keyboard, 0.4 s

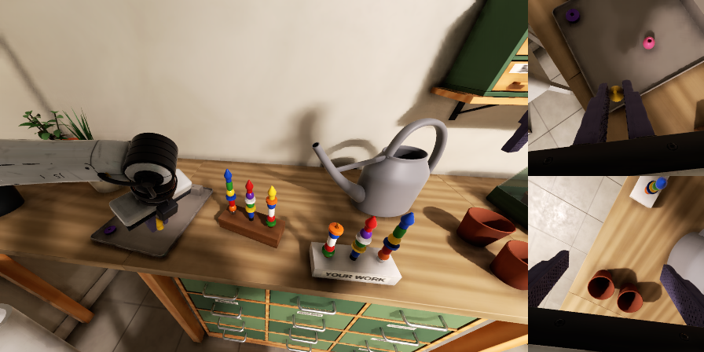R 418 120 192, 0 100 0, -24 0 97, 128. L -269 352 297, -41 87 28, 56 0 83, 19. Base. Head 6 35. Camera 447, 0 57 82, 100 0 0

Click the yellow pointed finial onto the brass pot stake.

L> d27 r7 s4 e7 x19
